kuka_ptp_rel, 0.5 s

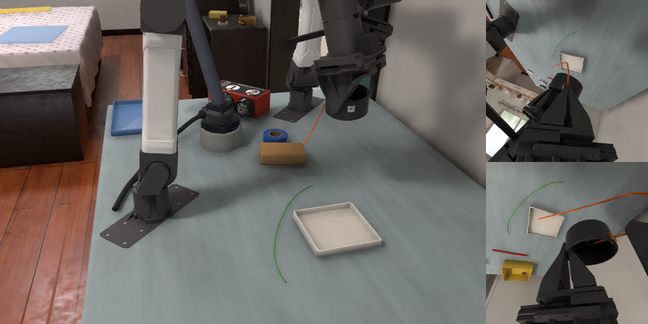R joints 40 6 81 78 99 48, 304 -87 193, 30 4 -95, 13 99 8, 4. L joints 45 9 77 67 70 -2, 281 0 216, 6 -54 -84, 80 53 -28, 0. Camera 565 -780 489, -47 73 -49, 84 54 1

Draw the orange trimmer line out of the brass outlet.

R: GRIP(0.0)
L: PTP_REL {A1 -1.76, A2 -6.41, A3 5.22, A4 1.11, A5 -0.66, A6 -1.73}
